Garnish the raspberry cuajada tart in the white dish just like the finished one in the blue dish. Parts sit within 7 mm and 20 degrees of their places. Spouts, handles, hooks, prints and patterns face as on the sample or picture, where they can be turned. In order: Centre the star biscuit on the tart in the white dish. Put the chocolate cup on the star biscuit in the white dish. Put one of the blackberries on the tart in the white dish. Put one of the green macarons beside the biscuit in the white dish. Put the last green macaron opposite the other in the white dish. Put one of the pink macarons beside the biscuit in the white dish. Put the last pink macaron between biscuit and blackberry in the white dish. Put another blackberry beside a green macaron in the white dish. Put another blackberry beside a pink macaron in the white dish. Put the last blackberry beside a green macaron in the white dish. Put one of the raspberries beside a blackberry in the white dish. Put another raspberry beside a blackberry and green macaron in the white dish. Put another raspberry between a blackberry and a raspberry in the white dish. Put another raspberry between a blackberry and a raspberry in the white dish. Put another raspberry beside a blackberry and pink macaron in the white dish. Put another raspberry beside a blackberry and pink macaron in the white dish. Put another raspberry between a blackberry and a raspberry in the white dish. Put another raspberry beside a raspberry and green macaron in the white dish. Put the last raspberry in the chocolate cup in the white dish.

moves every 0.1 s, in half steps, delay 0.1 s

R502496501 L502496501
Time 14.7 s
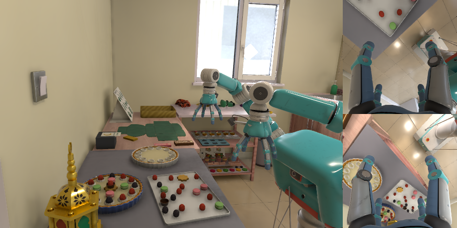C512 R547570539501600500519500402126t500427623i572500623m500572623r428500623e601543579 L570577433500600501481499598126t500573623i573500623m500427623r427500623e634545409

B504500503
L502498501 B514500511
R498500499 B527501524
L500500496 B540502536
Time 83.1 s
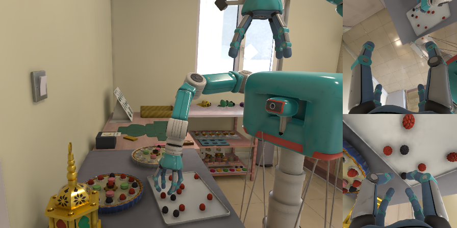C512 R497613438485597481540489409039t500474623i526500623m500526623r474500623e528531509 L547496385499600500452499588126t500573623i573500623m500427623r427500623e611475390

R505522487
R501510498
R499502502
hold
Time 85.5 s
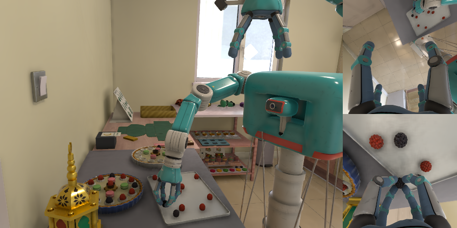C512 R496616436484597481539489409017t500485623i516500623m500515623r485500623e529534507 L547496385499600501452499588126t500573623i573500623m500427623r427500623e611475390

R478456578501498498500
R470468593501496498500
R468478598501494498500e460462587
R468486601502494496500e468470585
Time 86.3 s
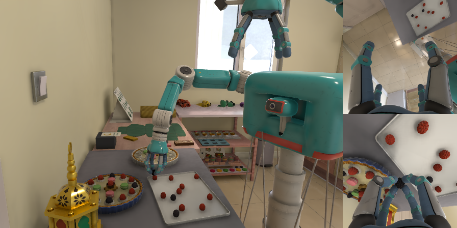C512 R483609477487598482546490412017t500485623i516500623m500515623r485500623e515519543 L547496385499600500452499588126t500573623i573500623m500427623r427500623e611475390

R468498601504490497500
R466498602504490497500e499498572
R467498600504490497500e503494564
R467496600503492499500
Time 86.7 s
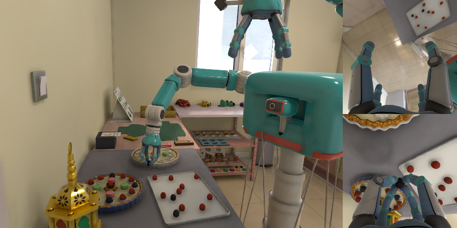C512 R475609502491598484553491416017t500485623i516500623m500515623r485500623e515519560 L547495385499600500452499588126t500573623i573500623m500427623r427500623e611475390

R468496601504492500500
R468498603504492500500
R466498602503492499500
R468498603503494499500
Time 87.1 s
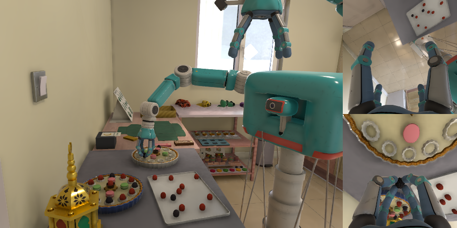C512 R469609522493599486558493419017t500485623i516500623m500515623r485500623e517520574 L547496385499600501452499588126t500573623i573500623m500427623r427500623e611475390

R468498601503494499500e514502543
R468496598503494499500
R470496593
R475500579
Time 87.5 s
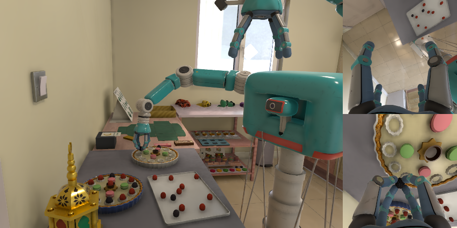C512 R462609543494599487561493421017t500485623i516500623m500515623r485500623e520521582 L547496385499600500452499588126t500573623i573500623m500427623r427500623e611475390

R481504564
R487508543
R493508523
R499506511
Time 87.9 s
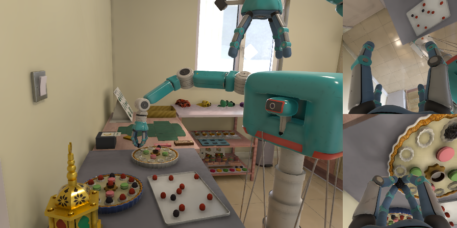C512 R459611553494599487561493421017t500485623i516500623m500515623r485500623e521524585 L547496385499600500452499588126t500573623i573500623m500427623r427500623e611475390

hold
hold
hold
R501516498500498500500
R501534498
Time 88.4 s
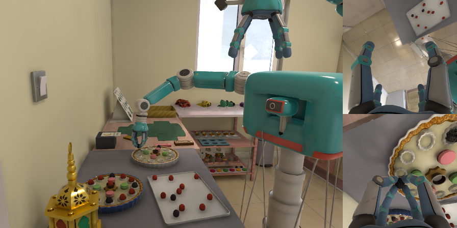C512 R459612554494599487561493421017t500485623i516500623m500515623r485500623e521525585 L547496385499600500452499588126t500573623i573500623m500427623r427500623e611475390

R503534499500500500500e494516486
R501520498e495510488
hold
R502500501
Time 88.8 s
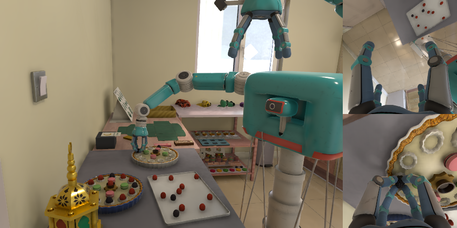C512 R459618553494599487561493421017t500485623i516500623m500515623r485500623e520528583 L547496385499600500452499588126t500573623i573500623m500427623r427500623e611475390

hold
hold
Ri497499499m500497499r503499499
R502496501t500501500i499500500m500499500r501500500
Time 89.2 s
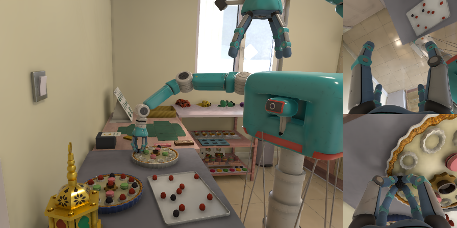C512 R459618553494599487561493421017t500485623i515500623m500515623r485500623e520528583 L547496385499600500452499588126t500573623i573500623m500427623r427500623e611475390

Rt500499500i501500500m500501500r499500500
R502496501t500498500i502500500m500502500r498500500
R502492501t500496500i504500500m500503500r497500500
R502488501t500495500i505500500m500504500r496500500
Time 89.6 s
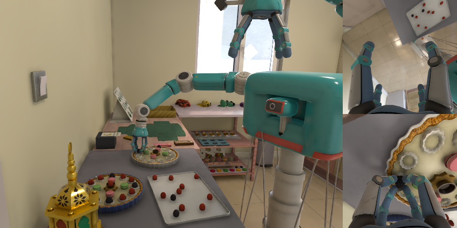C512 R459618553494599487561493421021t500483623i517500623m500517623r483500623e520528583 L547496385499600500452499588126t500573623i573500623m500427623r427500623e611475390

R502480501t500494500i506500500m500507500r493500500
R502472496i505500500
R508462480t500497500m500505500
R519460458
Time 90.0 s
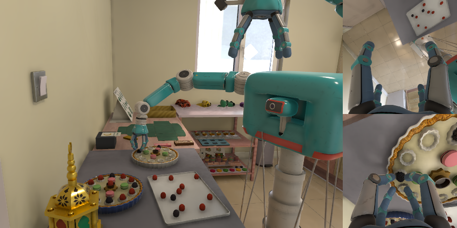C512 R460612550494599487561493421033t500477623i523500623m500523623r477500623e521524584 L547496385499600500452499588126t500573623i573500623m500427623r427500623e611475390

R530468432500502500500
R539478412500504500500r499500500e490476472
R541488402498504499500e488478462
R543494399497506501500e486486457
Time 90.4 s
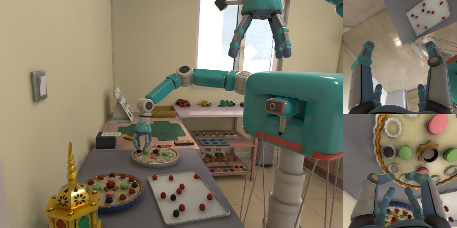C512 R467608534494599487559493420035t500476623i524500623m500524623r476500623e519519579 L547496385499600500452499588126t500573623i573500623m500427623r427500623e611475390

R544496397497508501500e485490450
R543496399498510499500
R543496399498510499500
R544498397498512499500
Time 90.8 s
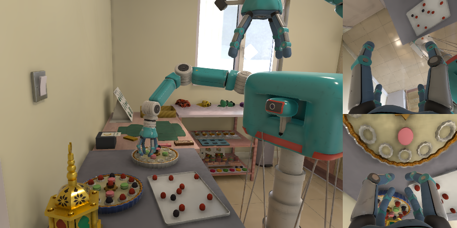C512 R475608511492599486554492416035t500476623i524500623m500524623r476500623e516517568 L547496385499600500452499588126t500573623i573500623m500427623r427500623e611476391

R543498399497512501500e491498430
R545496399496512500500e495494427
R545496399496512500500e498498425
R544498401498512499500e502504422
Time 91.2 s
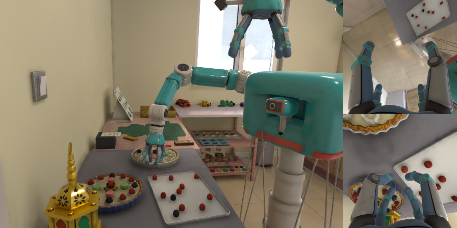C512 R485608486491598485545490411035t500476623i524500623m500524623r476500623e515517552 L548496385499600500452499588126t500573623i573500623m500427623r427500623e611475390

R542498400498512499500e506508418
R544496397497512501500e511510418
R543498399497510501500e516512416
R543496399497510501500e523512411
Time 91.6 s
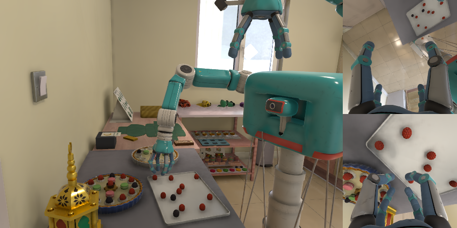C512 R493608466490598484538489408035t500476623i524500623m500524623r476500623e517519534 L547496385499600501452499588126t500573623i573500623m500427623r427500623e611475390

R543496399497510501500e529516414
R543498399497508501500e535522415
R543504403497506501500
R540512408
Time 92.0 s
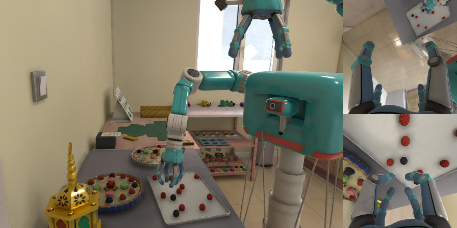C512 R502609444488598484532488406035t500476623i524500623m500524623r476500623e524523515 L547496385499600500452499588126t500573623i573500623m500427623r427500623e611475390

R533522423500504500500
R524530445
R516530470
R506524488
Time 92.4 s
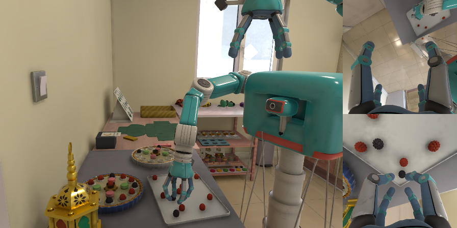C512 R507616431488598484531489405035t500476623i524500623m500524623r476500623e533534503 L548496385499600500452499588126t500573623i573500623m500427623r427500623e611475390

R502512496497500501500
hold
hold
R498516499t500504500i497500500m500495500r504500500
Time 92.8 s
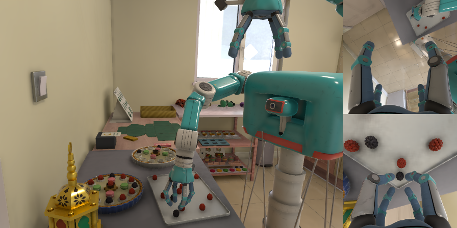C512 R507617430488598483531488406035t500476623i524500623m500524623r476500623e534535502 L547496385499600500452499588126t500573623i573500623m500427623r427500623e611475390

R496534495i496500500m500494500r505500500
R498536495t500504500r505500500
R497522496t500505500i496500500m500494499r505500500
R501510498i496500501m500494500r505500500
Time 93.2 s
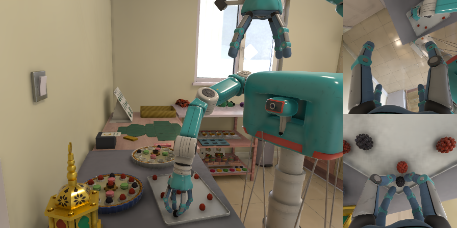C512 R506624429488598483531488406024t500481623i520500623m500519623r481500623e538543499 L547496385499600500452499588126t500573623i573500623m500427623r427500623e611475390

Rt500504500i496500500m500494500r505500500
Rt500505500i495500500m500495500r505500500
Rt500499500i494500500m500500499r506500500
Rt500499500r501500500
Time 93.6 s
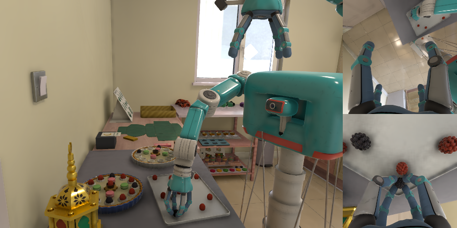C512 R506624429488598483531488406018t500484624i516500624m500515624r485500624e539543499 L547496385499600500452499588126t500573623i573500623m500427623r427500623e611475390

Rt500504498i495500498m500493497r506500497
R501496503i495500496m500492497
R499494502
R500484500i495500497r506500497
